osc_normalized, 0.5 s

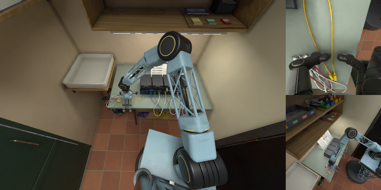R 463 509 10, 0 0 -100, -97 -26 0, 21, tips 0 -23 158, 30 123 159, 0 21 160, -30 123 158. Base. Camera 8 224 899, 53 16 -83, 28 -96 0

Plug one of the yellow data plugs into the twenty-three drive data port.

[0.000, 0.000, -0.050, 0.000, 0.000, 0.000, 0.72, 0.000, 0.000, 0.000, 0.000, 0.000, 0.000, 0.000, 0.000, 0.000, 0.000, 0.000, 0.000, 0.000, 0.000, 0.000]
